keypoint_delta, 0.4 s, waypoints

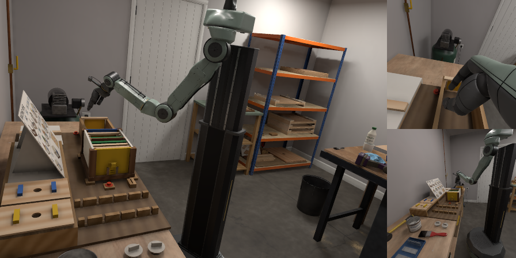R -550 446 1599, -42 90 -7, -26 -5 96, 11, tips 19 35 148, 20 78 150, 8 52 90, -13 49 80. Base. Camera 679, 4 29 96, 99 -15 0

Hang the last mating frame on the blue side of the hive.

R484560660514500474502503480t500500500i500500500m500500500r500500500 B500500500
